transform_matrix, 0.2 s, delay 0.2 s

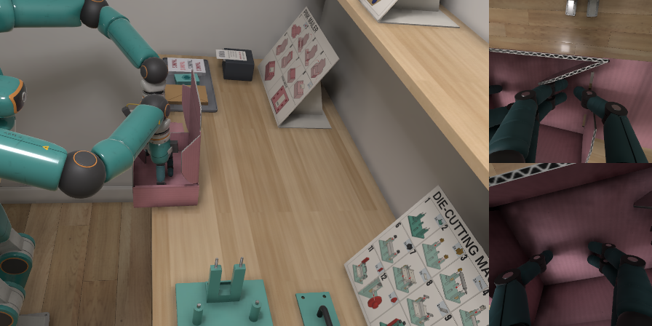R 519 -14 840, 13 1 -99, 12 99 3, 53, tips 0 -36 145, 12 34 146, -12 34 146. L 482 109 853, -3 -20 -98, -6 98 -20, 9, tips 0 13 145, 12 -12 146, -12 -13 147. Base. Camera 470 -1025 1723, 20 76 -62, 98 -15 13
right matrix: -0.984 0.121 0.132 0.519 0.123 0.992 0.012 -0.014 -0.130 0.028 -0.991 0.840; gripper: 0.053; thumb: 0.000 -0.036 0.145; index: 0.012 0.034 0.146; middle: -0.012 0.034 0.146
left matrix: -0.998 -0.058 -0.029 0.482 -0.051 0.979 -0.199 0.109 0.040 -0.197 -0.980 0.853; gripper: 0.009; thumb: 0.000 0.013 0.145; index: 0.012 -0.012 0.146; middle: -0.012 -0.013 0.147
base: 0.000 0.000 0.000

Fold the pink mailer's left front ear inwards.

right matrix: -0.984 0.120 0.130 0.518 0.121 0.993 0.006 -0.014 -0.129 0.022 -0.991 0.826; gripper: 0.055; thumb: 0.000 -0.034 0.145; index: 0.012 0.042 0.148
left matrix: -0.997 -0.063 -0.048 0.463 -0.052 0.980 -0.194 0.085 0.059 -0.191 -0.980 0.848; index: 0.012 -0.013 0.147; middle: -0.012 -0.012 0.147
